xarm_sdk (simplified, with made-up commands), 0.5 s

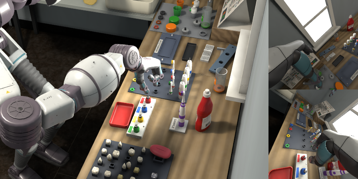R 612 153 94, 16 3 -99, 17 98 5, 17, tips 21 32 153, 23 84 155, 9 54 93. L 513 652 318, 0 0 -100, -100 0 0, 119, tips 21 13 152, 30 -130 154, 6 -130 154. Camera 1278 -934 1269, -41 60 -68, 83 55 -2
right.set_servo_cartesian([611.6, 153.2, 94.3, 176.9, 8.9, 169.8])
right.set_gripper_position(118)
right.move_thumb(21.1, 32.1, 152.8)
right.move_index(22.8, 83.8, 154.9)
right.move_middle(8.9, 54.2, 92.9)
left.set_servo_cartesian([513.0, 652.1, 318.2, -180.0, 0.0, -90.0])
left.set_gripper_position(850)
left.move_thumb(21.4, 13.5, 151.9)
left.move_index(29.9, -129.6, 153.6)
left.move_middle(5.7, -130.1, 154.5)

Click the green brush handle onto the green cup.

right.set_servo_cartesian([665.7, 253.9, 137.3, 178.7, 3.0, 148.9])
right.set_gripper_position(120)
right.move_thumb(21.2, 31.4, 152.8)
right.move_index(22.5, 83.6, 154.8)
right.move_middle(8.9, 54.3, 93.1)
left.set_servo_cartesian([513.1, 652.5, 317.7, -180.0, 0.0, -90.0])
